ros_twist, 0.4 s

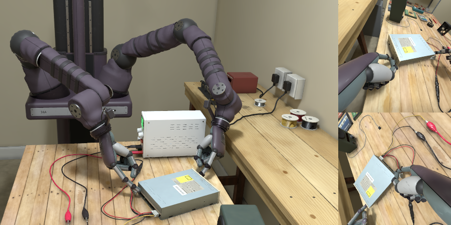R 745 196 79, -5 90 -42, 56 -32 -76, 0, tips 34 89 105, 31 123 138, 6 31 68, -8 29 61, -21 30 56. L 663 368 32, -9 -73 -68, -91 -21 34, 0, tips 35 -88 105, 28 -119 139, 5 -32 67, -8 -29 61, -21 -30 56. Camera 1770 41 647, -91 20 -36, 20 98 5

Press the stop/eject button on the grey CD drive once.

right_twist: {linear: {x: 0.016, y: -0.060, z: 0.008}, angular: {x: 0.00, y: 0.00, z: 0.00}}
right_gripper: {position: 0.000}
right_thumb: {thumb_x: 0.000, thumb_y: 0.000, thumb_z: 0.000}
right_index: {index_x: -0.001, index_y: -0.007, index_z: 0.002}
right_middle: {middle_x: 0.000, middle_y: 0.000, middle_z: 0.000}
right_ring: {ring_x: 0.000, ring_y: 0.000, ring_z: 0.000}
right_little: {little_x: 0.000, little_y: 0.000, little_z: 0.000}
left_twist: {linear: {x: -0.020, y: 0.058, z: 0.008}, angular: {x: 0.00, y: 0.00, z: 0.00}}
left_gripper: {position: 0.000}
left_thumb: {thumb_x: 0.000, thumb_y: 0.000, thumb_z: 0.000}
left_index: {index_x: 0.004, index_y: 0.001, index_z: 0.001}
left_middle: {middle_x: 0.000, middle_y: 0.000, middle_z: 0.000}
left_ring: {ring_x: 0.000, ring_y: 0.000, ring_z: 0.000}
left_little: {little_x: 0.000, little_y: 0.000, little_z: 0.000}
